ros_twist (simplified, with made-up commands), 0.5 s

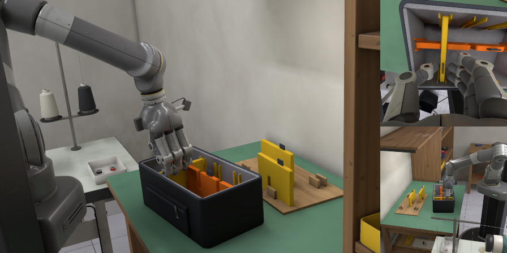R 385 -236 121, 4 -11 -99, -75 -66 4, 21, tips 0 -24 175, 30 21 178, 0 21 178, -30 21 178. Base. Camera -679 -479 559, 94 16 -30, 14 -99 -10

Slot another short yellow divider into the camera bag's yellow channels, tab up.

twist: {linear: {x: 0.001, y: -0.095, z: 0.102}, angular: {x: -0.26, y: -0.19, z: 0.46}}
gripper: {position: 0.021}
thumb: {thumb_x: 0.000, thumb_y: 0.000, thumb_z: 0.000}
index: {index_x: 0.000, index_y: 0.000, index_z: 0.000}
middle: {middle_x: 0.000, middle_y: 0.000, middle_z: 0.000}
ring: {ring_x: 0.000, ring_y: 0.000, ring_z: 0.000}
cmd_vel: {linear: {x: 0.000, y: 0.000}, angular: {z: 0.000}}
